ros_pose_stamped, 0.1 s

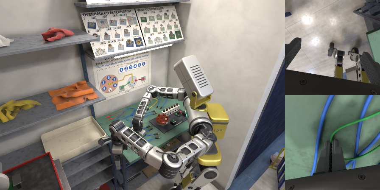R 419 -103 14, -7 -9 -99, 83 -56 -1, 2. L 495 278 270, 0 0 -100, 0 -100 0, 110. Base. Camera 342 911 1043, 4 -86 -52, -100 -5 -1
right_pose: {position: {x: 0.4188, y: -0.1027, z: 0.0139}, orientation: {x: 0.882, y: 0.468, z: -0.052, w: 0.024}}
right_gripper: {position: 0.0021}
left_pose: {position: {x: 0.4952, y: 0.2778, z: 0.2697}, orientation: {x: 1.000, y: 0.000, z: 0.000, w: 0.000}}
left_gripper: {position: 0.1100}
base: {forward: 0.0000, left: 0.0000, turn_left: 0.000}

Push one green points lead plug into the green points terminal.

right_pose: {position: {x: 0.4145, y: -0.1012, z: 0.0160}, orientation: {x: 0.882, y: 0.468, z: -0.054, w: 0.023}}
right_gripper: {position: 0.0000}
left_pose: {position: {x: 0.4955, y: 0.2779, z: 0.2695}, orientation: {x: 1.000, y: 0.000, z: 0.000, w: 0.000}}
base: {forward: -0.0001, left: 0.0001, turn_left: 0.000}
